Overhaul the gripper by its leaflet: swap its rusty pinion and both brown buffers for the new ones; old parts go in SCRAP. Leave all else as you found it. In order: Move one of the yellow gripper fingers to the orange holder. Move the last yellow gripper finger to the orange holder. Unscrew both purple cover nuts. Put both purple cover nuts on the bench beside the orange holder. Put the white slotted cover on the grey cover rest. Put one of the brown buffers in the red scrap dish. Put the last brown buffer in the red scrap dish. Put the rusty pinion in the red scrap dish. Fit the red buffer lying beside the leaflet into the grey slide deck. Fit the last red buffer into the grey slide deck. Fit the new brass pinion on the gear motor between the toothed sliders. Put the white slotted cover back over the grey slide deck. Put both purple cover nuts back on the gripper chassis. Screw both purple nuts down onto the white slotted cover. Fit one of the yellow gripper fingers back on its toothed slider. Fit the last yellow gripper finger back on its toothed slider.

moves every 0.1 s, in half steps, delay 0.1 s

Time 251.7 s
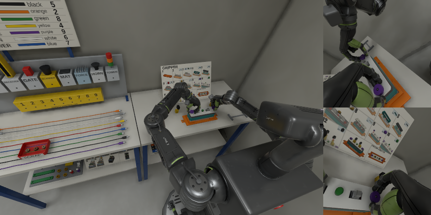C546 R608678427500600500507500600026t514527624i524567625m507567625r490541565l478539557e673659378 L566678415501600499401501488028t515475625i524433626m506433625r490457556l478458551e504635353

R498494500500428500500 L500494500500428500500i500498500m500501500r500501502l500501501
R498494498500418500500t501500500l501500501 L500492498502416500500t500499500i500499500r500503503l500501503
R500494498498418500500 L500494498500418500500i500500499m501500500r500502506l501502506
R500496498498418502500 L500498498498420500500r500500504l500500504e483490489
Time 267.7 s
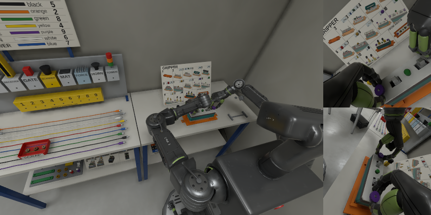C546 R608678427500600500401500483022t515528625i524566626m506565625r490540565l478539559e680647379 L566678416501600499535499406023t515473625i523435625m507435625r490460566l479461559e506637353

R497498495500462500500t500504499i499497499m500499499 L499498496500462502500t501496499i500501500m500501500
R499498496500520498500t501509497i499496498m500498498r500500498l501501499 L499498496498518502500t501491497i499502499m499503498r500500499l500500499
R500498498502574498500t501514496i499495498m500496498r500500497l501501497 L499498496498572500500t502486496i499504498m499505497r500500497l500500497
R500498498502598500500t502511497i499496499m500497499e573504460 L498498498500598498500t502484496i499506498m500507497l501500497
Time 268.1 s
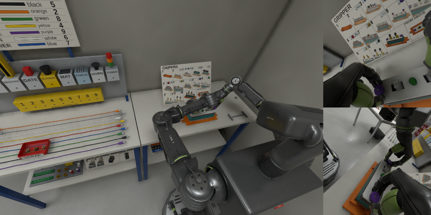C546 R608678427501600500404501472021t514529625i524565625m506564625r490540565l479539559e674646382 L566678416500600499546499411020t515472625i523437625m506436625r490460566l479461559e513637356

R498496498502600500500t502511497i499495499m500496499r500500497l501500497 L498496498502602498500t501486496r500500497
R498498500502596500500t502512497i499493498m500494498r500500497 L498496500500598498500t500486496i499507498r500500497l501499497
R498498500502594502500t502513496l501500498 L498498500500594498500e457488478
R498496498502592502500r500500497l500500498e510508489 L498496500500590498500t499487496r500500497
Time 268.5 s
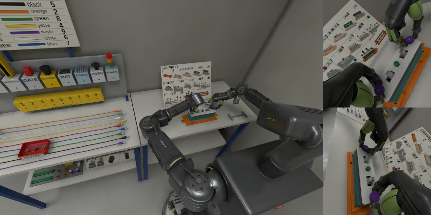C546 R608678427501600501407501536020t515529624i524565626m506564625r490540562l479539556e688646375 L566678415500600498482498402019t516471624i524437625m507436625r490460562l479461556e499637349

R498496500502588500500l500500498 L498496500500588498500r500499497l500500498
R498496500502586500500r500501497l500500498 L498498500501588496500
R498496498502588500500 L498498498501588496500r500499497l500500498
R498496500502592500500r500501498l500501498 L500498498501590496500
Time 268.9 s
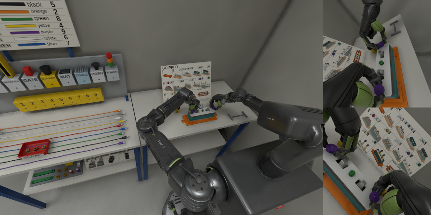C546 R608678427500600501456499590020t514529624i524564625m506563625r490541559l479540553e687648374 L566678416499600499420499440019t516471624i524437625m507436625r490459558l479460553e496637348

R498494500502590500500t502512497i499495499m500496499l500501499 L500498498500590498500t499489497i499506498m499505498e556498530
R498494500500562500500t501505499i499498500m500498500 L500498498500562498500t500495499i500502499m500502499r500500501
Rt501500500i500501500m500501500r500500501l500499501 L500496498500526498500t500501500i500499500m500499500l500500501
R498496498t501498500i500503500m500503500 Lt500502500i500497500m501497500
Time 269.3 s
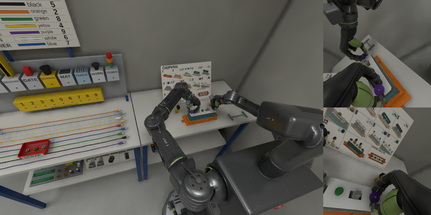C546 R608678427499600501507499600021t513528624i524564626m506564626r490541557l478540552e677651379 L566678416500600499401500488020t516472624i524436625m506436625r490459558l479460552e505637352

R498496498500500498500t501498500 Lt500502500i500497500m500497500
hold
hold
R498500498498462498500 L498500498500460500500
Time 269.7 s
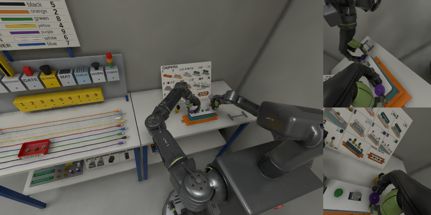C546 R607677427500600501507499600027t514525625i524567625m506566625r490541558l478539553e676651380 L566678416500600499401500489026t516474625i524433625m507433625r490459558l478460553e505637353

R499502496496424497500 L498500500500422500500
R501500494498410500500t500501500e559480472 L498498498500412500500e449482474
R501498496498412502500r500500501l501500501 L501496496500414500500t499500500r500501503l501501502
R500498498498416502500t500501500m500501500r500498503l501499502e533478485 L501496496500416500500e485498492
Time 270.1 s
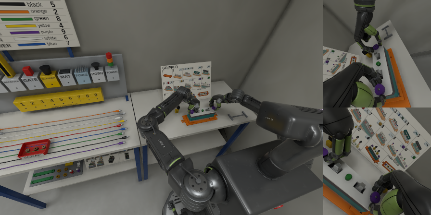C546 R607678426501600500456500590026t514525625i524567625m506566625r490541558l478539553e685649376 L566678416500600499420499440026t516474625i524433625m506433625r490459558l478460553e497636348

R500498500498412502500r500498503l501500505 L500498498500414500500r500501503l501501502e502518498
R500498500500408502500i500501500r500498503l500500504 L498498500498408500500r500500502l500500502
R498496498500406502500t501500500r500500502 L498498500498406500500r500500502l500500502
R499496496498406502500r500500502l500500502 L498498498500404502500r500500502
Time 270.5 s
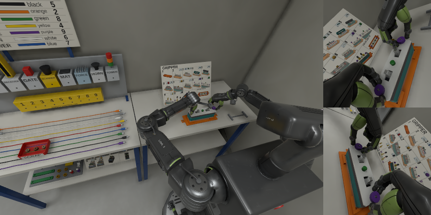C546 R608678427501600500410501544027t514526625i524567625m506567625r490539562l479539557e689645374 L566678416501600498473499404026t515474625i524433625m506433625r490460562l479461556e496636348

R498496498498402502500t501506500i500494500m500495500r500501504l500500502 L501498496500400502500t500497500i500504500m500505500r500500504l500500503
R498498498500394500500t500506500i500494500 L500498498500394502500t500499500l500500503
R498496498500404500500t500503500i500494500m500495500r500501502 L498498498498404502500i500504500e582496532
R497496495500444500500t500503499i499498499m500499499 L499498496498444502500i500504500m500499500
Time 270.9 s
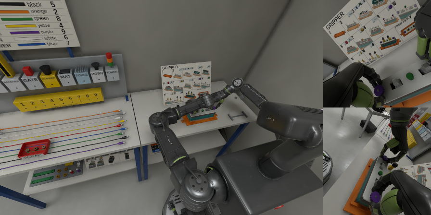C546 R608678427501600500404501471021t516528625i524564626m506564626r490540566l478539559e678646381 L566678416502600500546499411023t515474625i524436625m507436625r490460566l479461559e509637354

R499498496500496500500t500508497i499497498m500497498r500501499l501500499 L499498496500496502500i500504501
R499498496500554498500t500514496i499495498m500496498r500500497l501500497 L499498494500554500500i500504501
R500498498502592498500t500516496i499494499m500495498e570502464 L497498495500592500500t500495499i499501499m500503499
R498496498502602500500t501514496i499494499r500500497 L497498495500602500500t501490498i499502498m500505499r500500498l500500498
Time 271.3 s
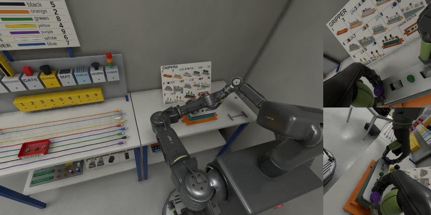C546 R608678427501600500401501483020t515529624i524563625m506564625r490540564l479539557e676646381 L566678416501600499535499406022t515474625i524439627m506435625r490460566l479461560e510636355

R498498500502600500500m500494498r500500497l501500498 L498498498500600498500t501486497i498505497m500507498r500500497l501500497
R498498500502594500500t503513497r500500497l501501498 L498498498500596498500t500487497i499508498e449494472
R498498500502592500500r500500497l500501498e516506486 L498498500502592498500i499509498m499507498r500500497l501499497
R500496500502590500500r500500497l500500498 L498498500500588498500r500500497
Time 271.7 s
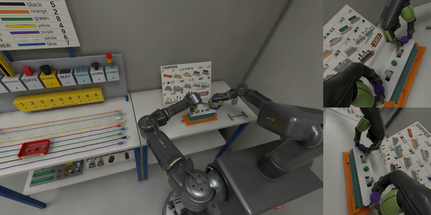C546 R607678426501600500415501553019t515529624i524563626m506564625r491540561l479540555e689645374 L566678416500600498464498407019t516471624i524437626m507436625r490460563l479461557e497636349

R498496500502586500500t502514496l500500498 L498498500501586496500l500500498
R498498500502584500500r500501498l500501498 L498498500501584496500i498508497r500500497l500500498
R498496498502586500500 L498498500501586496500
R498496498502590498500 L498500500500590498500t499487496r500500497l500499498
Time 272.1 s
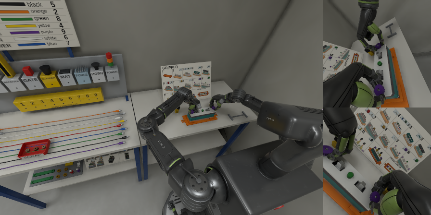C546 R607678426500600500464500593019t515529624i524563626m506564625r491540558l479540552e687647375 L566678416500600498416499446019t516472625i524438626m506438625r491460560l479460554e496637348

R498496500502578498500t501508498i499496499m500496499 L500498498501580496500t499492498i499505499m500503499r500500499l500500499e553492528
R498496500500544498500t500501500i500499500m500499500 L500498498501544496500t500499500i500501500m500501500r500500501l500500501
R498496498498500498500t501498500i500502500m500502500r500499500l500499500 L498498500502500500500t500502500i500498500m500498500
R500498498498452498500t501497500i500504500m500504500 L498498498500452502500t500503500i500496500m500496500
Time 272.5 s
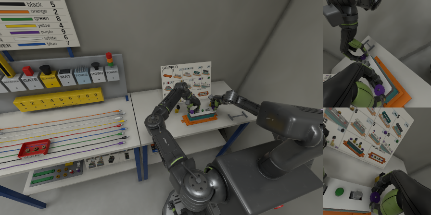C546 R607678427500600500506500600021t514528625i524563626m506564626r491541558l479541552e677650380 L566678416501600499401501487021t516473625i524437626m506438625r491460559l479460553e505637353

R500498498498420500500i500504500 L498498498500420500500t499503500m500496500
R500498498498412500500 L498496498500414500500m500497500
R500498498498414500500t500499500e546474478 L501494496500416500500t499500500i500497500m500498500r500500501l500501501
R500498498498416502500t500500499i500501500r500500503l500500502 L501496496500416500500t500499500i500498500r500500503l500501502e489502492
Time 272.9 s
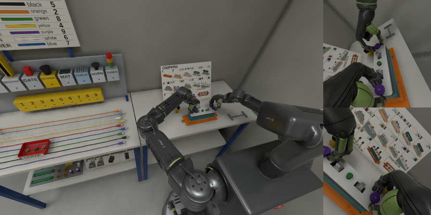C546 R607678426502600500452501588027t515525625i524567626m506568626r491540558l478540552e685648376 L566678416500600499423499437027t516476625i524434626m506433625r491460560l479460554e496635348

R500498498498412502500t500501500l500501504 L500498498500412500500t500498500r500499503l500501504e510540499
R500498498498408502500r500499504l500499505 L498500500498408500500m501500500r499499503e531546511
R498496500498406502500r499501504l500500502 L498498500500404500500i500501500r500500502
R498496498498404502500r499501504l500500502 L498496498500402502500r500500502l500500502e552492530
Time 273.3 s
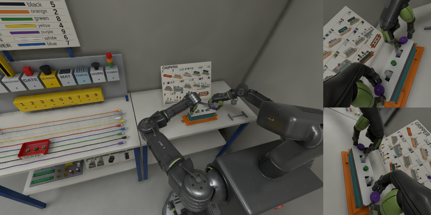C546 R608678427502600500408501539027t515526625i524568626m506568626r491539561l478540556e689644374 L566678416501600499478499402027t516474625i524432626m506433625r490459564l478461558e497640348

R499498496498400502500t500506500i499494500m500494500r499501504l501500503 L499498496498400502500t500498500i500507500m500505500r500500502
R499496496500394502500r500500503l501499503 L498498498498394502500e584492536
R496496497500414502500t500506500i500493500m500494500 L499500496498414502500i500507500m500505500
R498496498500458500500t500504499i500498499m500498499 L499498496498458502500t500497499i500502499m500501499
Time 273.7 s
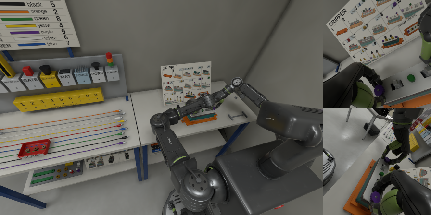C546 R607678427500600500406500466022t516527625i524564626m506564626r490540566l479539559e677644381 L566678416502600500550499414022t515474625i524437626m506436626r490459566l478461560e510639355

R498498498500514498500t499509497i499496498m500497498r500500499l500500499 L499498496498514502500t500492498i499503498m500503498r500500499l501500499
R498498498503568496500t500514496i499494498m500495497r500500497l500500497 L499498496500568500500t501487497i499505498m499505498r500500497l501499497
R500498498502598498500t500516495i499493498m500494497l501500497 L499498496502596500500t501485496i499507498m499507497e425498471
R500498498502602500500m500494498r500500497 L497498495502602500500r500500497l501500497
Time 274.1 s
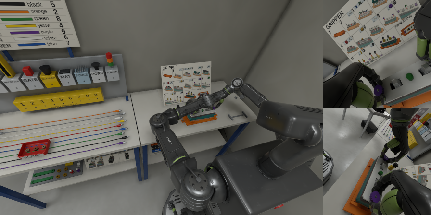C546 R608678427501600500401501489020t514529625i524563626m506564625r490540564l479539558e678645381 L566678416501600499530499405019t517472624i524439625m506436625r490459564l479461558e510639354

R498498498502598500500t503514496r500500497l501501497 L496498497500598498500t498488496r500500497l501500498
R498496500502594500500m499493497 L496498499500594498500l500500498e453492475
R498496500502590500500r500500497 L496498499500592498500r500500497l500500498
R498496500502588500500r500500497l500500498 L496498499500588498500
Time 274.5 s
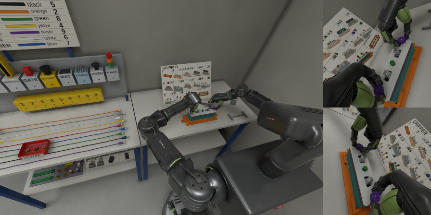C546 R607678426501600500418501557019t514529624i524563626m506564625r490540561l479540555e689644374 L567678415500600498459499409018t517471624i524439625m506437625r490459561l479461555e497638348

R498496500502588500500 L496498501501586496500t497488497r500499497l500499498
R498496498502588500500t503514496i498493498m500494498r500501497l500500498 L496498501501588496500
R498496498502590498500 L496498501503590496500
R498496500502592498500t503513497m500495498 L498498500502592498500t497489497m501506498r500499499l500500499e554496530
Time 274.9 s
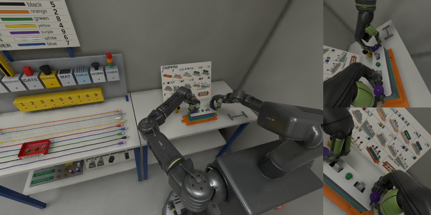C546 R607678426500600500470500595019t514530624i524563626m506563625r490540558l479540552e686645376 L566678415500600498412499452018t517471624i524439625m506437625r490459558l479460553e497639348

R498496498502566498500t501506499i500497499m500497499r500500501 L498498500500566498500t499495499i499502499m500502499
R498496498t500499500i501500500m500501500r500499501l500500501 L500498500500528498500t500501500i500499500m500499500r500500501l500500501
Rt500497500i500503500m500502500 L500498500t500503500i500497500m499497500r500501501l500500501
Rt500497500i500504500m500503500 Li500497500
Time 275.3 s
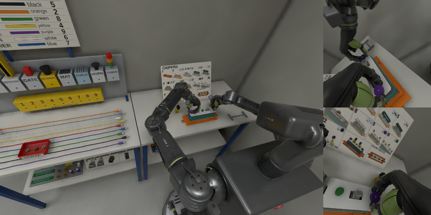C546 R607678427500600501507499600022t514528625i525564626m506564625r491540558l479540552e677648380 L566678416500600499401500488021t518473624i524438625m506436625r490458558l478460553e505639353

hold
hold
R500498498498462500500 L498496498500462500500
R501496496498424502500 L498496498500424500500e445492474
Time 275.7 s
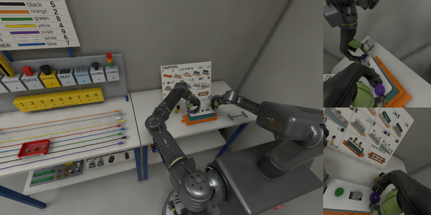C546 R607678427501600501507499600027t514525625i525567626m506567625r491540558l479540553e677648380 L566678416501600499401500488025t517475624i524435625m505434625r490459558l478460553e506639353

R501496494500412502500r500500501l500500501 L499496496500414500500
R501496496500414502500t501501500r500500502 L499496496500416500500t500499500
R500498500500416500500i499500500r500500503l500499504e531482484 L499498496500416500500i500498500e486512488
R498498500500414500500r500500503 L498498500500416500500i500497500r500500501l501500501
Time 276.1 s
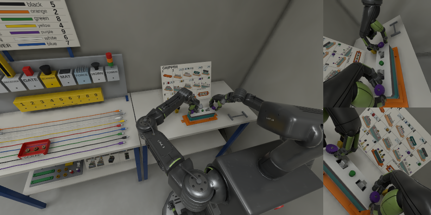C546 R608678426501600500443500582027t514525625i525568626m506567625r491540560l478540554e688645375 L566678416500600499430500429025t517474624i524435625m505434625r490459558l478460553e495636348

R498498498498410502500r500501503l500499504 L498498500498412500500r500500502
R500498498498410502500r500501503 L500496498498408500500t499500500m501499500r500501503l501501503
R498496498498406502500r499501503l501500502 L501498496500404500500r500500502
R498496498500402502500t500506500i500494500m501495500r499500503l501500502 L500498498500402502500t498495500i499505500m501504500r500501506l500501505
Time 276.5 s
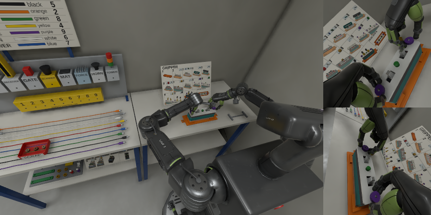C546 R608678426501600500404501530027t515526625i524568626m506567625r491540564l478539558e689643375 L566678416502600499489499401026t517474624i524432625m506433625r491460561l479460555e498637349

R498496498500396502500 L498498498498396502500
R497498495500402500500t500506500i500494500m500495500r500500501 L499498496498402502500t499500500i500505500
R497496495500440500500t500504499i500498499m500498499 L499498496498440502500i500505500m500499500
R498498498500490500500t501510497i499497499m500497498r500500498l500501498 L499500496498490502500t501498500i500501500m499500500
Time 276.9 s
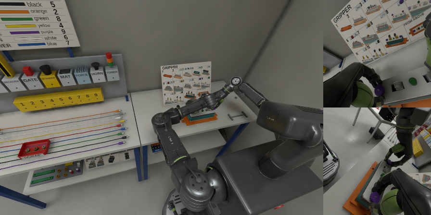C546 R607678427500600500408500460022t515527626i524563626m506564626r490540566l479539560e675644382 L566678416502600500555499417022t514474625i524437625m506436625r491460566l479461559e512638355

R498498498500548498500t501515495i499496498m500496497r500500497l501500497e539500481 L499500496500546500500t501491498i499501499m500503499r499499499e460492486
R498498498502590498500t500511497l501500497 L499498496500588500500t501487497i499503498m500505498r500500497l501500497
R498498498502602498500m499496498r500500497l501500497 L497496495500600500500t500490498i499503499m500504499
R498496498502598500500t501511497m499495498r500500497 L498498498502600498500t499490498i499505499m500505499r500500497
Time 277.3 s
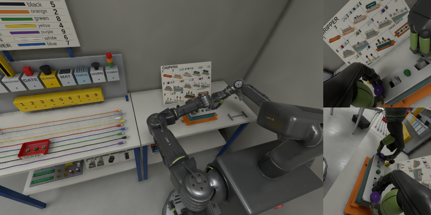C546 R608678426501600500400501501021t515529624i524564625m507565625r490540563l479539557e682644379 L566678416501600499518499402020t516471624i524437625m506436625r490460564l479461558e507637353

R500498500502594500500t502513496i499494498m500494498l500500498 L498498500502596498500t499490497m500506498r500500497l501500497e449496472
R500498500502592500500t502514496r500500497l500500498 L496498499500592498500t499488497i499506498
R500496500502590502500l500500498e503508494 L496498499500590498500t499487496r500500497e481496491
R498496500502588500500r500501497l500501498 L498498500503588496500r500500497l500500498
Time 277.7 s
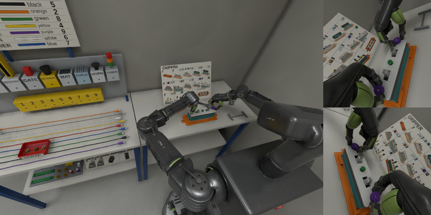C546 R607678426501600500424501565020t515529624i524564625m507565625r490540560l479539554e690642374 L566678415500600498450499413019t516471624i523437625m506436625r491460561l480461555e496637348

R498496500502588500500l500501498 L498498500503588496500m500506498l500500498
R498496500502590500500 L498498500500590498500r499499498l500499498
R498496498502592500500m499493498r500501498l500501499 L498498500500592498500
R498494498502578498500t501508498i499496499m500496499r500501499 L500498500501578496500t499493498i500504499m500504498r500500499e553492528
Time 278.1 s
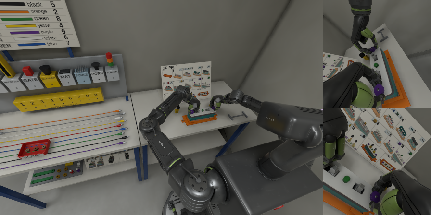C546 R607678426499600500480500598020t515529624i524564625m507565625r490541557l478540552e685646377 L566678416500600499407500462019t516471624i523437625m506436625r490460558l479460552e498639349

R498494498500542498500t500501500i500499500m500499500r500500501l500500501 L500498500501544496500t500499500i500501500m500501500r501501501l500501501
R500496498500498498500t500498500i500502500m500502500r500499501l500499501 L500496500502498500500t500502500i500498500m500498500
R500496498498452500500t500498500i500503500m500503500 L500496498500452502500t499502500i499497500m500497500r500500501
R500498498498420500500e552484473 L498496498500422500500m500497500
